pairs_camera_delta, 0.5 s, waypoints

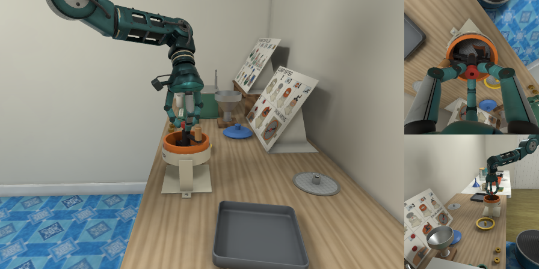R -44 -32 726, 1 93 36, -27 -35 90, 25, tips 0 -21 153, 19 11 153, -17 10 152. Base. Camera 412, 0 -93 -36

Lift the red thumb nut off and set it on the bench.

position x=-1 y=-1 z=+0 rotation rx=-0.2 ry=-40.6 rz=-15.7 grip=-18 thumb thumb_x=+0 thumb_y=+19 thumb_z=-9 index index_x=-23 index_y=-13 index_z=-14 middle middle_x=+20 middle_y=-12 middle_z=-11 | base forward=+0 left=+0 turn_left=+0.0
